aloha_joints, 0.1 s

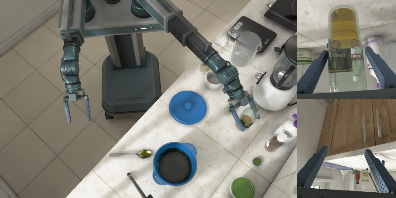R joints 0 2 20 -1 -45 0, 640 -170 63, 70 -1 -71, 0 100 -1, 80. L joints 31 92 117 0 -40 0, 728 584 80, 66 40 -64, -52 85 1, 80. Torso joints 644. Camera 1115 180 1165, -44 -2 -90, 6 100 -6
[0.548, 0.092, 0.117, -0.005, -0.692, 0.000, 1.00, -0.003, 0.002, 0.020, -0.012, -0.793, 0.008, 1.00, 0.644]

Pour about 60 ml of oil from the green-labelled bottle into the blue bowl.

[0.548, 0.093, 0.117, -0.004, -0.692, -0.001, 0.94, -0.003, 0.002, 0.020, -0.012, -0.793, 0.008, 1.00, 0.644]
